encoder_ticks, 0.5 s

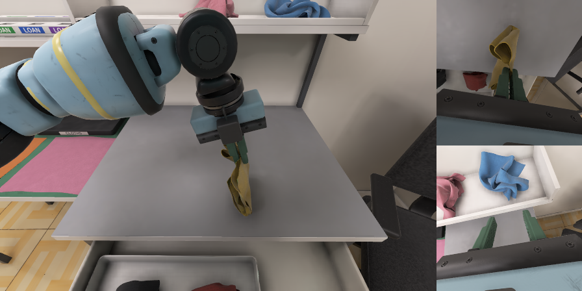R joints 156 25 -70 60 71 -94 32, 689 -230 575, 71 0 -71, 0 -100 0, 50. L joints 133 14 -78 94 100 -87 83, 489 -43 271, -1 -29 -96, 3 -96 29, 4. Torso joints 258. Base. Head 0 42. Camera 242 0 524, 74 0 -67, 0 -100 0
3818,2333,1255,2731,2855,975,2412,50,3556,2213,1161,3118,3191,1062,2993,4,258,0,0,2048,2049,2525

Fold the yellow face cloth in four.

3817,2333,1255,2731,2855,975,2412,50,3520,2177,1187,3245,3127,1182,3167,7,258,0,0,2048,2049,2525
